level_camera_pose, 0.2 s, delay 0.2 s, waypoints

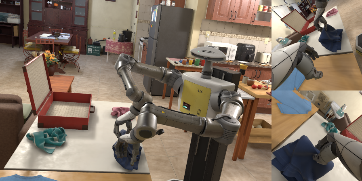R 5 648 1262, 11 99 1, -99 11 -7, 5, tips 17 42 133, 25 63 135, 6 64 135, -11 61 132. L 35 611 997, 0 100 0, 59 0 -80, 52, tips 13 -17 134, 25 -85 136, 6 -85 135, -12 -85 131. Base. Camera 762, 3 29 96, 99 -11 0
R501662566511599501401511493005t500500500i500500500m500500500r500500500 L509653499500600500559500420052t500500500i500500500m500500500r500500500 B500500500

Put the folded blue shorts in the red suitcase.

R502657568507600500400507494000t501516494i498488496m500495498r500497499 L509653499500600500560500420052t499500500
